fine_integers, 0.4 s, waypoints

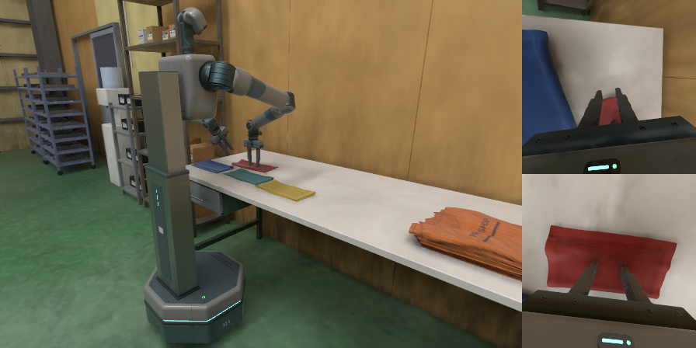R 515 52 818, 0 0 -100, 14 -99 0, 56. L 461 236 890, 59 0 -81, 81 0 59, 32. Base. Camera -791 -1391 1356, 66 69 -30, 72 -69 -1
51504,5178,81823,31309,2187,69,5603,46111,23597,89037,18599,18646,6037,3189,0,0,0

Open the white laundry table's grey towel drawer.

51502,5064,81631,31303,2177,75,5002,46121,23619,89051,18598,18649,6036,3189,-10,13,-2
